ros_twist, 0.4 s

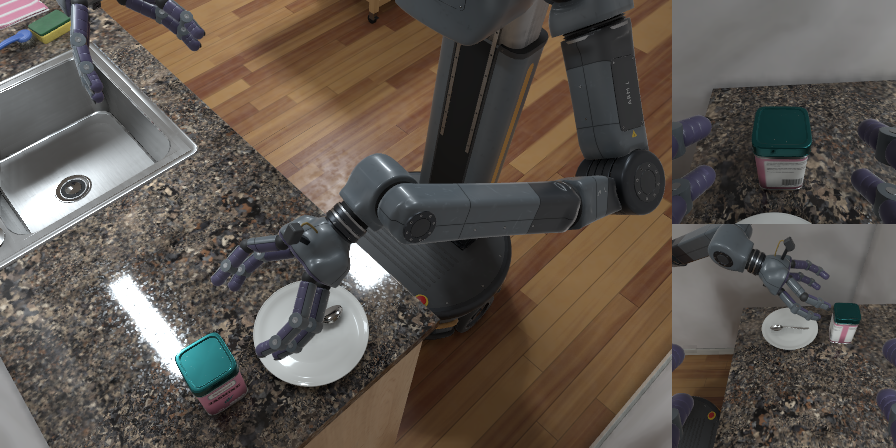R 661 -106 365, -2 82 -58, 100 1 -1, 151, tips 22 -87 176, 22 87 176, -22 87 176, -22 -87 176. L 756 250 172, 88 -11 -47, -12 -99 0, 114, tips 22 67 176, 22 -67 176, -22 -67 176, -22 67 176. Camera 889 611 902, -37 -45 -82, -75 66 -2

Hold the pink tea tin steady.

right_twist: {linear: {x: 0.000, y: 0.000, z: 0.000}, angular: {x: 0.00, y: 0.00, z: 0.00}}
right_gripper: {position: 0.151}
right_thumb: {thumb_x: 0.000, thumb_y: 0.000, thumb_z: 0.000}
right_index: {index_x: 0.000, index_y: 0.000, index_z: 0.000}
right_middle: {middle_x: 0.000, middle_y: 0.000, middle_z: 0.000}
right_ring: {ring_x: 0.000, ring_y: 0.000, ring_z: 0.000}
left_twist: {linear: {x: 0.008, y: 0.000, z: -0.069}, angular: {x: 0.00, y: 0.00, z: 0.02}}
left_gripper: {position: 0.103}
left_thumb: {thumb_x: 0.000, thumb_y: -0.013, thumb_z: 0.000}
left_index: {index_x: 0.000, index_y: 0.015, index_z: 0.000}
left_middle: {middle_x: 0.000, middle_y: 0.015, middle_z: 0.000}
left_ring: {ring_x: 0.000, ring_y: -0.015, ring_z: 0.000}
